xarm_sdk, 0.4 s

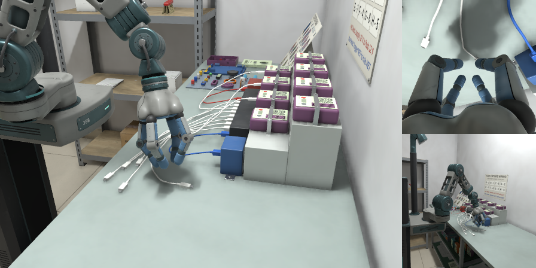R 469 -139 872, 25 -29 -92, 96 -2 26, 35, tips 0 -30 158, 31 0 158, 0 24 158, -24 0 158. Base. Camera 743 -795 1276, -26 86 -44, 96 28 -1
arm.set_servo_cartesian([469.1, -139.1, 871.7, 164.0, 15.9, 84.6])
arm.set_gripper_position(184)
arm.move_thumb(0.0, -30.2, 157.8)
arm.move_index(31.2, 0.0, 157.9)
arm.move_middle(0.0, 23.5, 157.6)
arm.move_ring(-23.7, 0.0, 157.9)
base.move(0.0, 0.0, 0.0)

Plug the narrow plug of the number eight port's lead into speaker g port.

arm.set_servo_cartesian([481.1, -138.8, 871.4, 163.2, 16.3, 98.5])
arm.set_gripper_position(128)
arm.move_thumb(0.0, -22.0, 157.7)
arm.move_index(22.7, 0.0, 157.8)
arm.move_middle(0.0, 21.9, 157.6)
arm.move_ring(-22.2, 0.0, 157.4)
